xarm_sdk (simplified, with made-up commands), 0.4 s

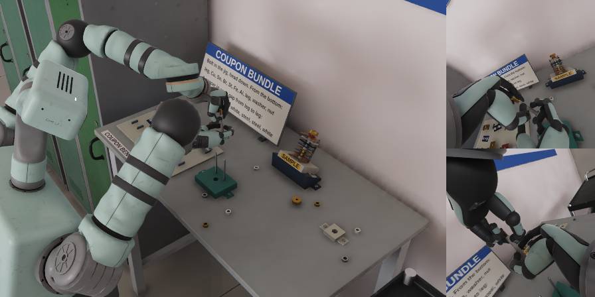R 607 1 179, 89 40 -19, 41 -91 0, 2, tips 15 28 91, 17 47 92, 5 38 52. L 599 1 204, 12 -13 -98, -91 -42 -6, 0, tips 15 -30 90, 16 -46 92, 6 -37 55. Base. Camera -45 -854 937, 48 63 -61, 80 -60 0
right.set_servo_cartesian([607.0, 0.6, 178.6, -179.9, -79.2, 24.3])
right.set_gripper_position(19)
right.move_thumb(15.5, 27.8, 90.9)
right.move_index(16.9, 46.6, 92.4)
right.move_middle(5.5, 37.8, 52.4)
left.set_servo_cartesian([598.9, 0.7, 204.0, -176.7, -9.7, -65.9])
left.set_gripper_position(0)
left.move_thumb(14.7, -29.5, 90.2)
left.move_index(16.0, -45.5, 91.9)
left.move_middle(5.6, -36.7, 54.6)
base.move(0.0, 0.0, 0.0)

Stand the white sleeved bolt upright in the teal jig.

right.set_servo_cartesian([607.1, 0.6, 178.4, -180.0, -79.1, 24.3])
right.set_gripper_position(135)
right.move_thumb(14.3, 21.5, 90.5)
right.move_index(15.4, 57.0, 91.9)
right.move_middle(5.5, 35.7, 58.7)
left.set_servo_cartesian([598.9, 0.7, 204.1, -176.7, -9.7, -65.9])
left.set_gripper_position(5)
left.move_thumb(15.5, -32.9, 88.2)
left.move_index(16.6, -42.2, 89.6)
left.move_middle(5.6, -36.6, 55.3)
